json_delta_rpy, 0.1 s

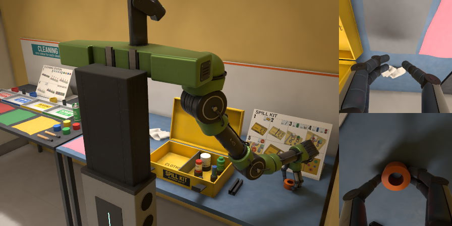R 618 -453 845, 0 0 -100, -61 -79 0, 54, tips 0 -36 146, 12 35 147, -12 35 147. L 480 443 1042, 18 0 -98, 0 100 0, 26, tips 0 22 146, 12 -21 147, -12 -21 147. Base. Camera -759 -637 1736, 78 51 -38, 54 -84 -1

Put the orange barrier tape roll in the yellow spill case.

{"right": {"grip": 0.29, "thumb": {"thumb_x": 0.0, "thumb_y": 5.2, "thumb_z": -1.4}, "index": {"index_x": 0.0, "index_y": -4.1, "index_z": -1.3}, "middle": {"middle_x": 0.0, "middle_y": -4.5, "middle_z": -1.3}}}
